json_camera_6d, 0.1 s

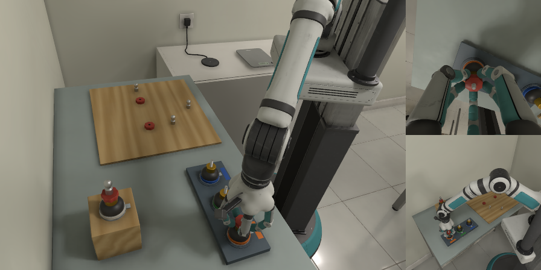R 94 203 694, -8 77 64, 17 -62 77, 32, tips 0 -23 147, 23 -7 147, 15 21 148, -14 20 147, -23 -8 147. Base. Camera 668, 8 -77 -64
{"arm": {"position": [0.094, 0.203, 0.694], "rotation": [-0.981, -0.174, 0.081, 0.173, -0.619, 0.766], "gripper": 0.032, "thumb": [0.000, -0.023, 0.147], "index": [0.023, -0.007, 0.147], "middle": [0.015, 0.021, 0.148], "ring": [-0.014, 0.020, 0.147], "little": [-0.023, -0.008, 0.147]}, "base": [0.000, 0.000, 0.000]}

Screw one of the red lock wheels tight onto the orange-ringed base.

{"arm": {"position": [0.093, 0.204, 0.695], "rotation": [-0.993, -0.115, 0.008, 0.079, -0.634, 0.769], "gripper": 0.033, "thumb": [0.000, -0.024, 0.147], "index": [0.024, -0.008, 0.147], "middle": [0.015, 0.021, 0.147], "ring": [-0.014, 0.020, 0.147], "little": [-0.024, -0.008, 0.147]}, "base": [0.000, 0.000, 0.000]}
